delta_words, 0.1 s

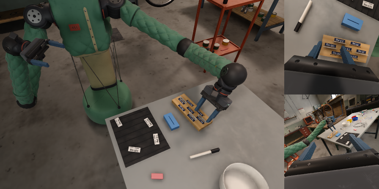R -402 417 609, 95 7 -31, -31 12 -94, 110. L 235 629 423, -39 89 -23, -51 0 86, 61. Camera 691, -4 75 66, 100 5 0

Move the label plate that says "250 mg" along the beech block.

R right 0 tipaway 0 L right 1 down 5 near 1 tipaway 0
